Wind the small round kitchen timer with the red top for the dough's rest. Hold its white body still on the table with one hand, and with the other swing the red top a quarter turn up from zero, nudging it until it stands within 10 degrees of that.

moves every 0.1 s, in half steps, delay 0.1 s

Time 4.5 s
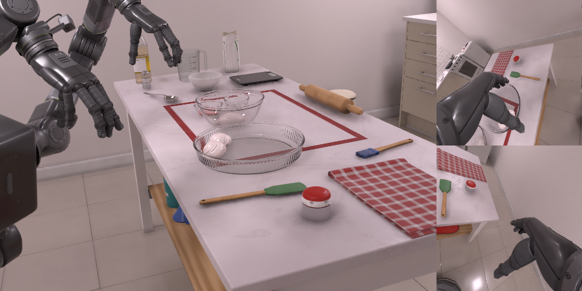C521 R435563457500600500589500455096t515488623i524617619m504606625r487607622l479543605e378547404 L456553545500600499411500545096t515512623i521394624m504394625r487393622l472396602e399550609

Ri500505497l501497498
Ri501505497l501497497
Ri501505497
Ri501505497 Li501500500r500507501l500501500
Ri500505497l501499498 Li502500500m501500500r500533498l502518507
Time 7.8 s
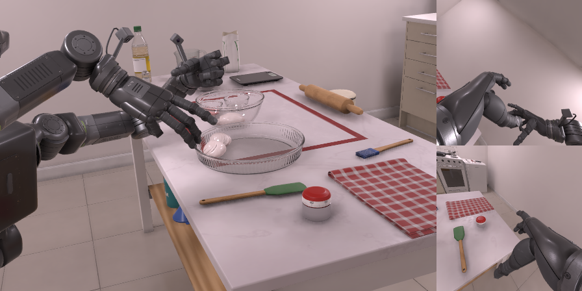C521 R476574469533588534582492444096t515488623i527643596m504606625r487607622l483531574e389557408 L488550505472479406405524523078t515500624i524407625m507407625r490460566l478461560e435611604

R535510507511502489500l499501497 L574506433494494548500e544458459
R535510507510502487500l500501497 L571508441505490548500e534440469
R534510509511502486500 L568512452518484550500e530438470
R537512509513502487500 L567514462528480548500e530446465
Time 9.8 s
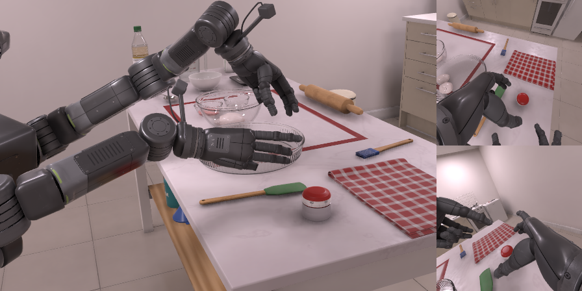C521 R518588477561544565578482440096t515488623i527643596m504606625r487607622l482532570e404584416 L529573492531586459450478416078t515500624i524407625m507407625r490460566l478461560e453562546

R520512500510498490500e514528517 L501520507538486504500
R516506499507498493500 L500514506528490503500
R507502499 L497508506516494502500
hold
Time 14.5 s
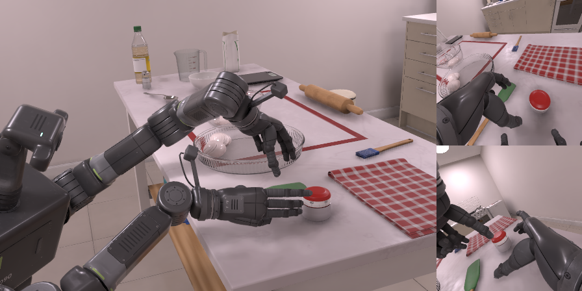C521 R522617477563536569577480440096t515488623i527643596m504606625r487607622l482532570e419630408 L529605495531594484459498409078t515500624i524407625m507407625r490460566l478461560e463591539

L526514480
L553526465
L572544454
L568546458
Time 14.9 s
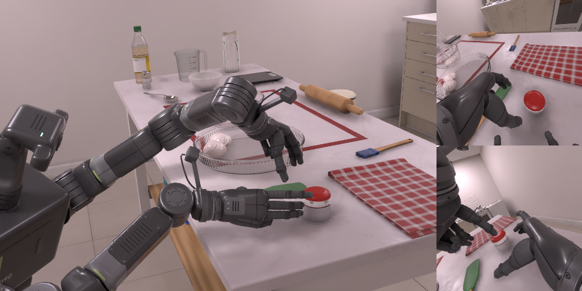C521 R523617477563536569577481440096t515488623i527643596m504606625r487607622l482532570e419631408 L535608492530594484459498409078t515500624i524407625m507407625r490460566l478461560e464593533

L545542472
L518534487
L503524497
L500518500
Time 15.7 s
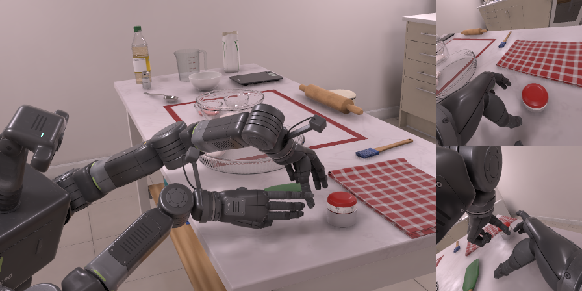C521 R523617477563536569577481440096t515488623i527643596m504606625r487607622l482532570e419631408 L546620486530594485459498409078t515500624i524407625m507407625r490460566l478461560e466600522

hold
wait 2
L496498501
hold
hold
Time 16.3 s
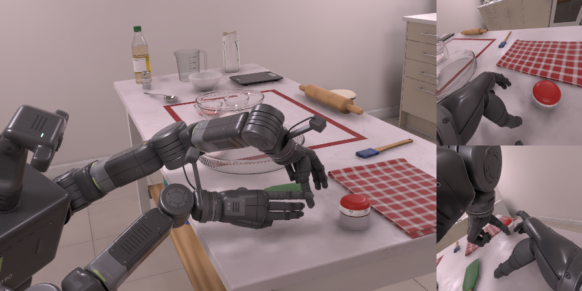C521 R523618477563536569577481440096t515488623i527643596m504606625r487607622l482532570e419631408 L546620486530594485458498409078t515500624i524407625m507407625r490460566l478461560e466600523

hold
R511498489 L511494489499514493500
R527500479501498499500e501488504 L531490478499528487500
R544502465e501470507 L553486465497544480500e504506504
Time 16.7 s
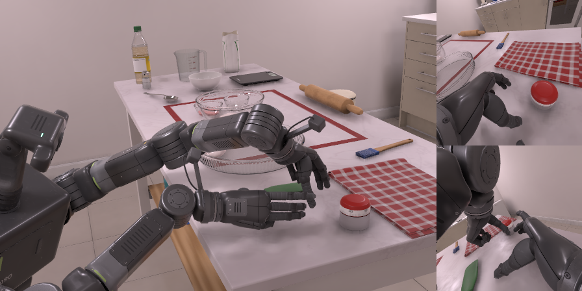C521 R525618476563536569577481440096t515488623i527643596m504606625r487607622l482532570e419631408 L548619485532593482453499412078t515500624i524407625m507407625r490460566l478461560e467600523

R554502458e501458516 L564484457494554477500e506510503
R550498459e504460521 L561482459494550477500
R537498469e506468523 L548488466496540482500
R518498482 L528502478497524489500
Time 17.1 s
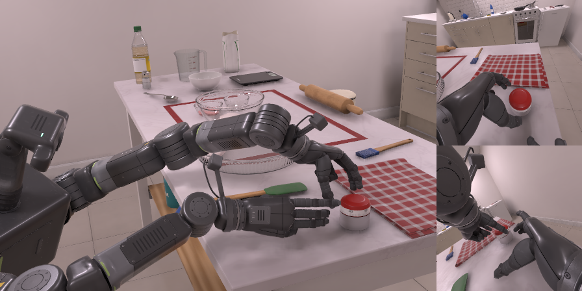C521 R535618469562535570578481441096t515488623i527643596m504606625r487607622l482532570e419623410 L561616477536588469427506431078t515500624i524407625m507407625r490460566l478461560e467601525

L511512489
L500520497
L497522500
L497514500
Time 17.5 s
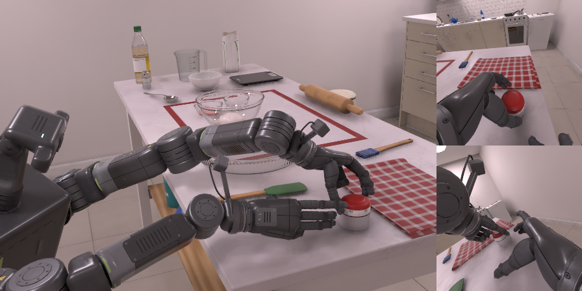C521 R537618467562535570578481440096t515488623i527643596m504606625r487607622l482532570e419621412 L564619474537586465423507437078t515500624i524407625m507407625r490460566l478461560e469604525

hold
R496498499
hold
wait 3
R496498501
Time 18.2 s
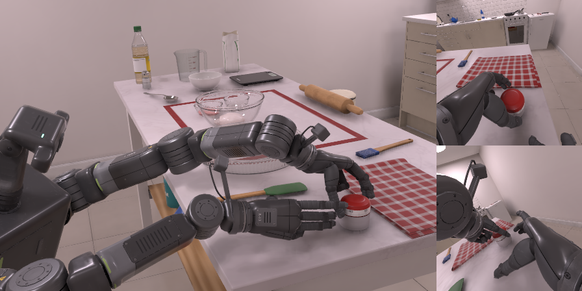C521 R537618467562535570578481440096t515488623i527643596m504606625r487607622l482532570e419621412 L564621474537586465423507437078t515500624i524407625m507407625r490460566l478461560e469605526

hold
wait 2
Lt500496500i500504500m500503500
Lt500490500i500509500m500508500
Lt500487500i500513500m500512500
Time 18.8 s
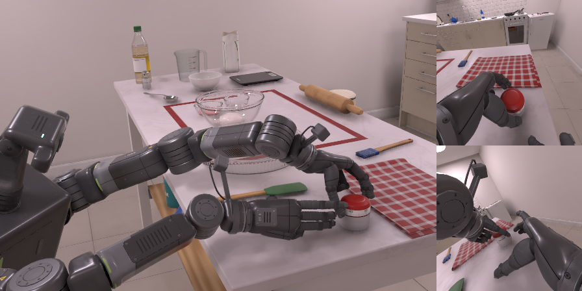C521 R537618468562536570578481440096t515488623i527643596m504606625r487607622l482532570e419621412 L564621474537586465423507437074t515498624i524409625m507408625r490460566l478461560e469605526

Lt500487500i500513500m500512500
L496498501t500499500i500501500m500504500
Lt500494500i499501500m500499499r500500499l501500499
Lt501487499i499504500m500502499r500500497l501500497
Lt501482499i499508500m500505499
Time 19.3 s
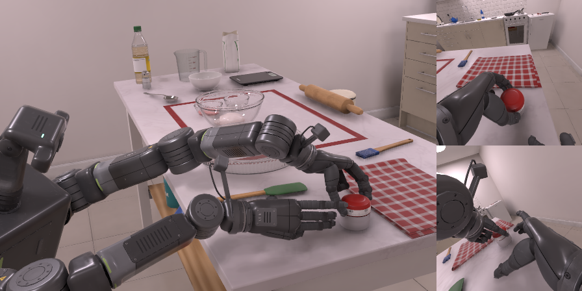C521 R537618468562536570578481440096t515488623i527643596m504606625r487607622l482532570e419621412 L564621474537586465423507437059t515491624i524417625m507417625r490460566l479461560e469605526

Lr500500497
Lt501483498i499512499m499509499r500500497l501500497
hold
Lr500500497
Lt500482498m500508499r500500497l500500498
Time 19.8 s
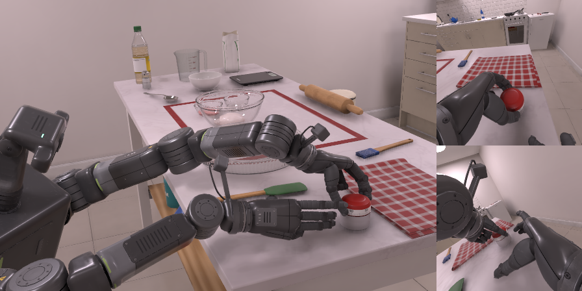C521 R537618468562535570578481440096t515488623i527643596m504606625r487607622l482532570e419621412 L564621475537586465423507437056t515489624i524418625m506418625r490460561l479461555e469605526

hold
L489498500
L480498500r500499498l500499498
L467498501
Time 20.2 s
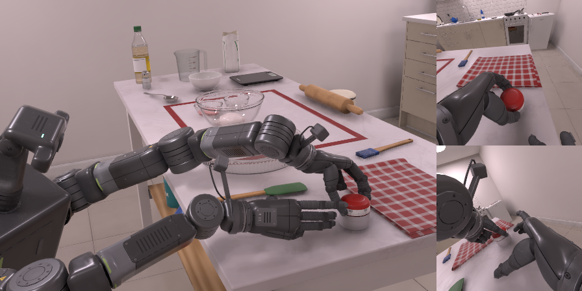C521 R537618468562536570578481440096t515488623i527643596m504606625r487607622l482532570e419621412 L563621475537586465423508437056t515489624i524418625m506418625r490460558l479461553e469605528

L455498503
L452498503r499499499l500499499
L459498501e501496527
L473500501e500496511
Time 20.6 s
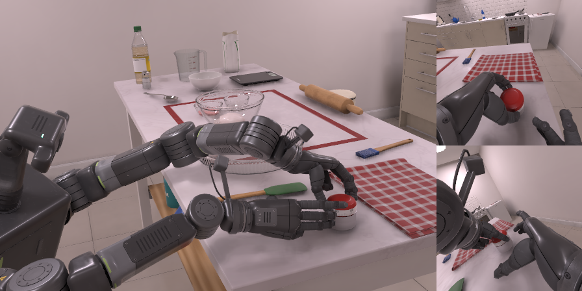C521 R537618468562535570578481440096t515488623i527643596m504606625r487607622l482532570e419621412 L556621475537586465423508437056t515488624i524418625m506418625r490459557l478459551e470604535

L486498500r500498499l500499500e497500503
Le500502494
hold
hold
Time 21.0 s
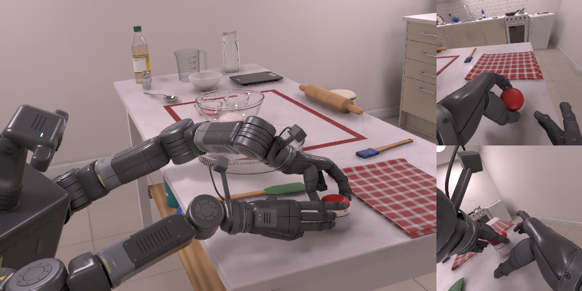C521 R537619468562536570578481440096t515488623i527643596m504606625r487607622l482532570e419621412 L553621475537586465423507437056t515488624i523418625m506418625r490457556l478458551e469603537

Lt500487498i500508499m500506499
Lt500495500i500503500m500502500
Lt500501500i500499500m500499500
Lt500501500
Lt500502500i500498500m500498500
Lt500502500i500498500m500498500
Lt500506500i500494500m500494500r500501501l500501501
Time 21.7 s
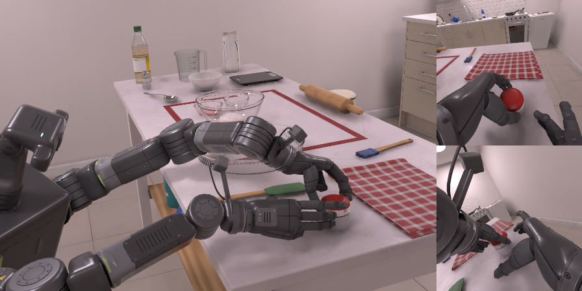C521 R537619468562536570578481440096t515488623i527643596m504606625r487607622l482532570e419621412 L553621475537586465423507437060t515491624i524415625m506416625r490457556l478458551e469603537

Lt500509500i500491500m500491500r500500503l500500503
Li500493500r500501504l500501504
Lt500504500m500496500r500503505l501503504
Lr500502506l501502505
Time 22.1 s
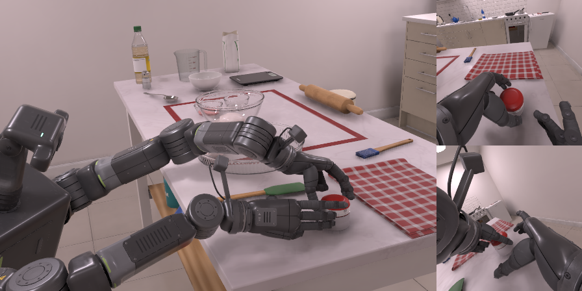C521 R537618468562535570578481440096t515488623i527643596m504606625r487607622l482532570e419621412 L553621475537586465423507437077t515499624i524407626m506407625r490458559l478459554e469603537

Lr500500504
Lr500499503
Lr500500502l500500502
hold
hold
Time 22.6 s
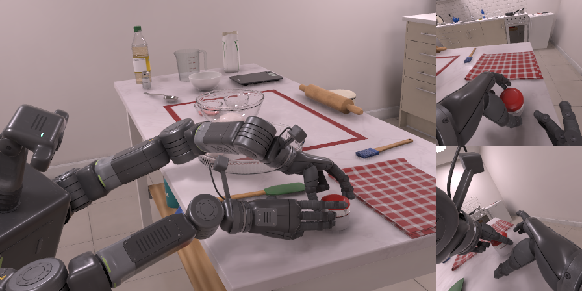C521 R537618468562535570578481440096t515488623i527643596m504606625r487607622l482532570e419621412 L553621475537586465423507437078t515500624i524407625m506407625r490459565l478461559e469603537

Le499498493
Le494486491
Le486472494
Le485468490
Le482466490
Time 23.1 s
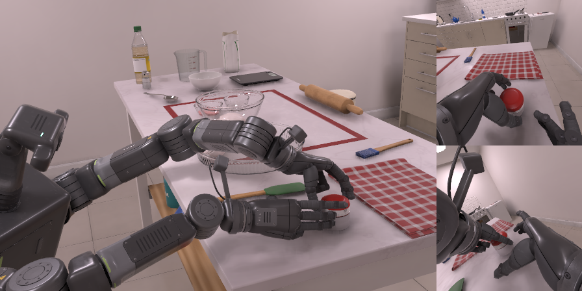C521 R537619468562536570578481440096t515488623i527643596m504606625r487607622l482532570e419621412 L553621475537586465423507437078t515500624i524407625m506407625r490459566l478461560e468600537

Le483468486
Le483470483
Le483474480
Le483476480
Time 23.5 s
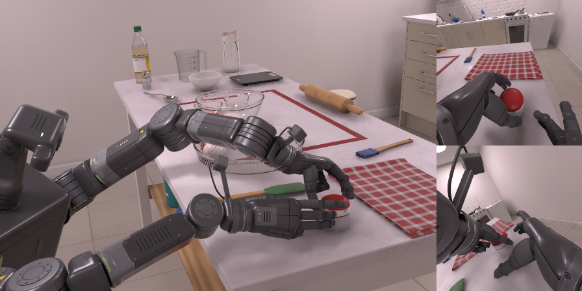C521 R537618468562535570578481440096t515488623i527643596m504606625r487607622l482532570e419621412 L553621475537586465423507437078t515500624i524407625m506407625r490459566l478461560e463591535

hold
hold
hold
hold
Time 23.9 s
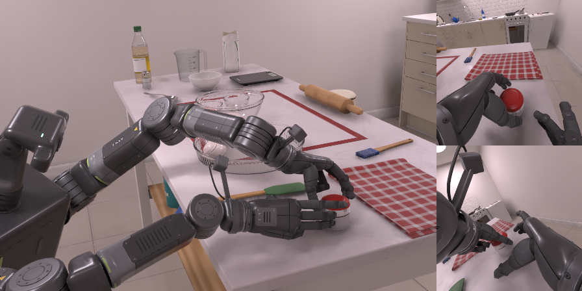C521 R537618468562535570578481440096t515488623i527643596m504606625r487607622l482532570e419621412 L553621475537586465423507437078t515500624i524407625m506407625r490459566l478461560e461588534

hold
hold
R483496503 L496494499501486501500
R470496504499502499500e492496480 L497494497500470506500e506522443
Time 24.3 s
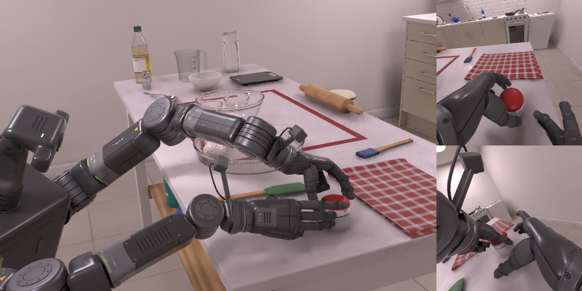C521 R536618468562536570578481440096t515488623i527643596m504606625r487607622l482532570e419621411 L554621475537586467425507434078t515500624i524407625m506407625r490459566l478461560e461589533

R462496504500504500500e487488476 L497494494500462508500
R463496503500504500500e489490477 L497494497500462508500e509542418
R465496507500504500500e490498482 L496492499501464507500
R467498507 L496496501501464507500
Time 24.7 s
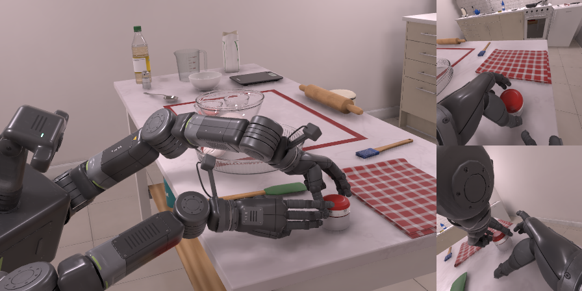C521 R530618468564535568576480438096t515488623i527643596m504606625r487607622l482532570e417619407 L554620475540588475441504419078t515500624i524407625m506407625r490459566l478461560e462592522

R476496504500502500500 L496496499501476504500
hold
hold
hold
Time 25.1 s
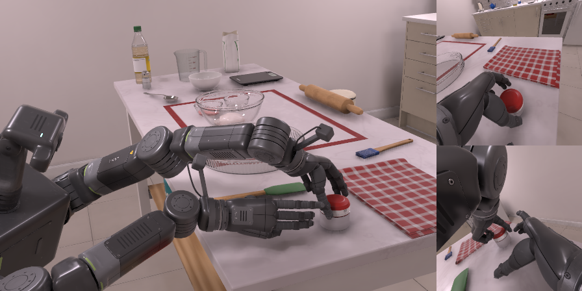C521 R527618469565536567575481437096t515488623i527643596m504606625r487607622l482532570e416619404 L554620475540590481453502412078t515500624i524407625m506407625r490459566l478461560e461599508

L494498503
hold
hold
hold
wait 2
